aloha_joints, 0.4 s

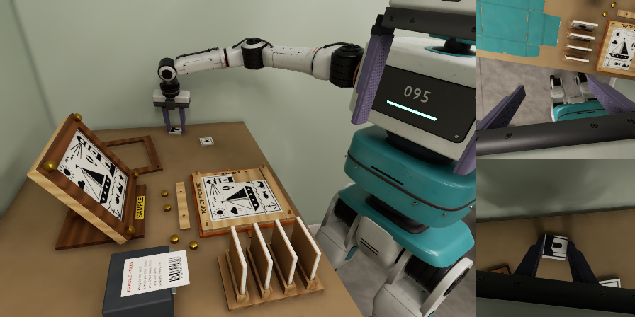R joints 79 74 -95 48 83 -78 97, 371 -740 878, -12 -21 -97, -86 51 0, 47. L joints 144 28 -104 96 138 -98 65, 358 105 1237, 0 0 -100, 0 -100 0, 128. Torso joints 388. Base. Camera 708 259 1391, -46 -71 -53, -85 52 5
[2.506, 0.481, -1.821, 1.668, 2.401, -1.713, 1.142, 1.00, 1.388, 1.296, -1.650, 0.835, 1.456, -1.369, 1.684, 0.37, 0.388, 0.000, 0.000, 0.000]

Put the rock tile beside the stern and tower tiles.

[2.507, 0.483, -1.821, 1.670, 2.402, -1.713, 1.143, 1.00, 1.447, 1.366, -1.618, 0.962, 1.429, -1.446, 1.672, 0.29, 0.388, 0.000, 0.000, 0.000]
